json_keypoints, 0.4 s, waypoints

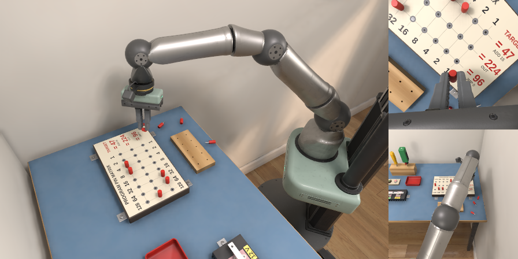R 616 314 924, -3 16 -99, 99 17 0, 10. Base. Camera 299 847 1499, 20 -69 -70, -95 -31 3
{"arm": {"points": [619.4, 294.6, 1042.1, 601.2, 311.8, 923.7, 631.3, 317.0, 923.8]}, "base": [0.0, 0.0, 0.000]}

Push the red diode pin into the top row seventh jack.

{"arm": {"points": [652.3, 298.7, 996.0, 633.3, 379.7, 909.0, 653.7, 382.0, 909.1]}, "base": [-0.1, 0.1, 0.000]}
